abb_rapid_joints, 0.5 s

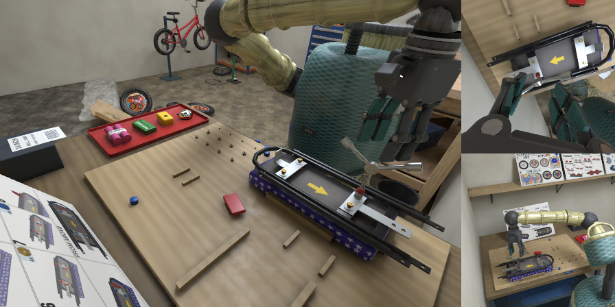R joints 119 -5 99 83 -61 -99 -56, 529 328 206, -1 -1 -100, -52 -86 1, 53. Torso joints 404. Camera 978 428 415, -55 -62 -56, -77 64 5
MoveAbsJ [118.8,-4.7,99.2,83.2,-61.3,-99.4,-56.1], vmax, fine, tool0;
g_MoveTo 53.4;
Set_torso [404.1];

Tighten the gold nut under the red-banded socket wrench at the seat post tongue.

MoveAbsJ [112.7,-6.1,106.0,83.3,-67.9,-105.6,-113.0], vmax, fine, tool0;
